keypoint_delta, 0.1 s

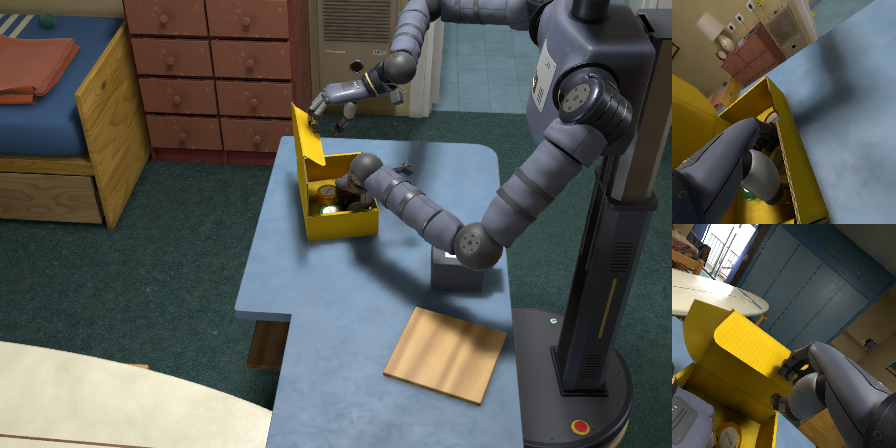R -43 1031 1604, -41 91 -6, -90 -42 -13, 28, tips 15 27 124, 21 70 125, 4 69 125, -12 67 122, -27 69 109. L 36 1219 1538, -1 100 0, 24 0 -97, 64, tips 14 -7 124, 20 -86 125, 3 -87 125, -12 -88 122, -27 -90 109. Base. Camera 1236, -1 63 77, 100 2 0

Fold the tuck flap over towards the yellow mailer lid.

R472500497538505507541523507t500500500i499497501m500498499r500500500l500500500 L500513498502500500503501500t501499500i501500501m500499501r500499500l500500500 B500500500
